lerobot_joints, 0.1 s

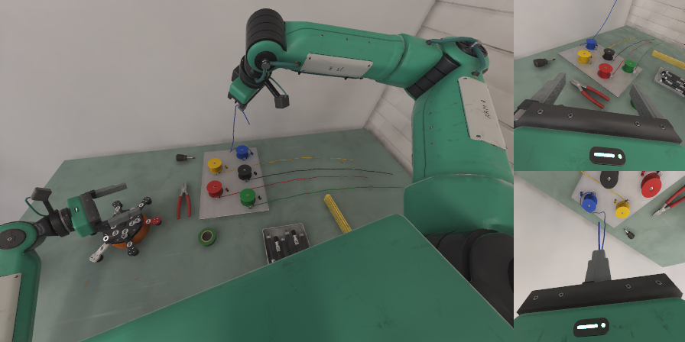R joints 106 45 -87 118 -102 82 -143, 585 -145 376, 52 11 -85, -54 81 -23, 0. L joints 1 36 7 118 97 -69 130, 510 249 189, 39 -87 -30, -91 -41 1, 110. Torso joints 656. Base. Head -20 50. Camera 127 -25 643, 60 -22 -77, -34 -94 0
{"right_j1.pos": 106.2, "right_j2.pos": 44.5, "right_j3.pos": -86.9, "right_j4.pos": 117.7, "right_j5.pos": -101.7, "right_j6.pos": 82.2, "right_j7.pos": -142.8, "right_grip.pos": 0, "left_j1.pos": 1.2, "left_j2.pos": 35.8, "left_j3.pos": 7.4, "left_j4.pos": 118.0, "left_j5.pos": 96.5, "left_j6.pos": -69.1, "left_j7.pos": 130.5, "left_grip.pos": 100, "t1.pos": 656.4, "forward.pos": 0.0, "left.pos": 0.0, "turn_left.pos": 0.0, "pan.pos": -19.8, "tilt.pos": 50.1}

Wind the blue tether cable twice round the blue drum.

{"right_j1.pos": 107.3, "right_j2.pos": 52.7, "right_j3.pos": -87.3, "right_j4.pos": 120.1, "right_j5.pos": -98.0, "right_j6.pos": 86.0, "right_j7.pos": -156.5, "right_grip.pos": 0, "left_j1.pos": 1.2, "left_j2.pos": 35.8, "left_j3.pos": 7.4, "left_j4.pos": 118.0, "left_j5.pos": 96.4, "left_j6.pos": -69.0, "left_j7.pos": 130.5, "left_grip.pos": 100, "t1.pos": 656.4, "forward.pos": 0.0, "left.pos": 0.0, "turn_left.pos": 0.0, "pan.pos": -19.7, "tilt.pos": 50.1}
